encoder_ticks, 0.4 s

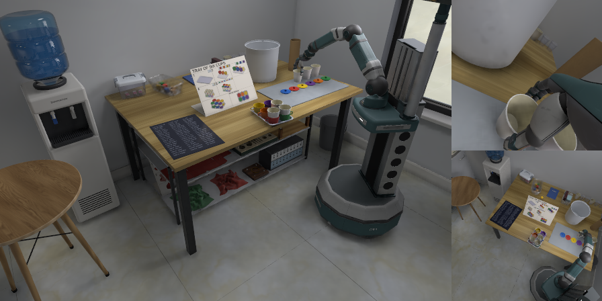R joints 67 40 82 20 9, 349 -620 832, 9 3 -100, 28 -96 0, 78, tips 15 1 124, 21 94 126, 4 94 125. Torso joints 477. Base. Camera 919 1623 1678, 0 -83 -56, -100 3 -4
2806,2505,2982,2281,2147,78,15,1,124,21,94,126,4,94,125,477,0,0,2048

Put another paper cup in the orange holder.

2806,2506,2983,2278,2147,68,15,6,124,21,89,126,4,88,125,477,0,0,2048
